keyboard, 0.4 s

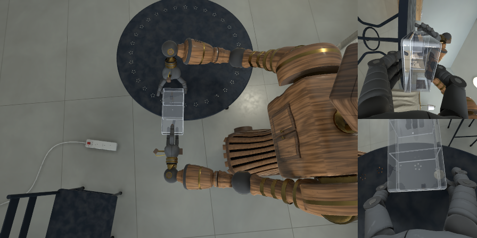R -36 1142 443, 5 80 -60, -100 7 2, 105, tips 0 -64 145, 23 78 145, 0 59 146, -23 78 145. L -37 1155 238, 2 0 100, 0 -100 0, 50, tips 0 37 145, 23 -31 147, 0 -30 147, -23 -30 146. Camera 1919, 0 97 25, 100 0 0

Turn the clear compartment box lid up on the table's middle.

R> a4 r60 s9 k7 e1 x15 L> a7 r61 s9 e1 x15
